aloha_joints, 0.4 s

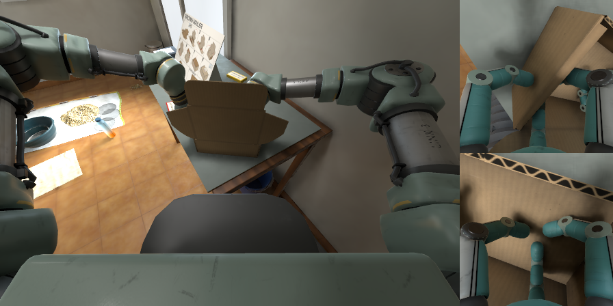R joints 95 23 -106 97 -109 73 -15, 518 -31 17, 9 22 -97, -36 -90 -24, 21, tips 0 -18 133, 17 8 133, -16 10 133. L joints 111 29 -123 98 -83 64 2, 516 111 60, 1 -24 -97, 80 -58 15, 12, tips 0 18 131, 12 -5 131, -11 -2 130. Torso joints 288. Base. Head 0 54. Camera 98 1 494, 59 0 -81, 0 -100 0
[1.936, 0.514, -2.145, 1.707, -1.454, 1.116, 0.028, 0.09, 0.000, 0.018, 0.131, 0.012, -0.005, 0.131, -0.011, -0.002, 0.130, 1.660, 0.406, -1.846, 1.701, -1.898, 1.270, -0.261, 0.15, 0.000, -0.018, 0.133, 0.017, 0.008, 0.133, -0.016, 0.010, 0.133, 0.288, 0.000, 0.000, 0.000, -0.003, 0.937]

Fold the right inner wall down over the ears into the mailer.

[1.937, 0.520, -2.141, 1.712, -1.451, 1.114, 0.027, 0.00, 0.000, 0.012, 0.126, -0.005, 0.003, 0.120, 0.001, 0.001, 0.121, 1.572, 0.384, -1.688, 1.515, -1.675, 1.262, -0.302, 0.03, 0.000, -0.010, 0.133, 0.008, 0.005, 0.133, -0.009, 0.005, 0.133, 0.288, 0.000, 0.000, 0.000, -0.006, 0.936]
